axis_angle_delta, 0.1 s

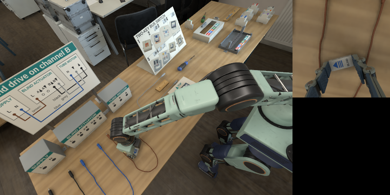R 421 503 23, -1 0 -100, 44 -90 0, 53. Base. Camera 204 528 743, 45 -34 -83, -72 -68 -12

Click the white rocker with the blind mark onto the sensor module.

position: 0.0 0.0 0.8; gripper: 4.6
base: 0.0 0.0 0.0
